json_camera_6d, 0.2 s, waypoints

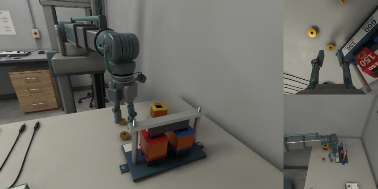R -56 85 478, -2 90 43, 84 25 -49, 41. Camera 349, 2 -91 -42
{"arm": {"position": [-0.056, 0.085, 0.478], "rotation": [0.544, -0.347, 0.764, 0.839, 0.246, -0.486], "gripper": 0.041}}

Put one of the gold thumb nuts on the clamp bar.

{"arm": {"position": [-0.057, 0.095, 0.482], "rotation": [0.545, -0.347, 0.764, 0.838, 0.247, -0.486], "gripper": 0.041}}
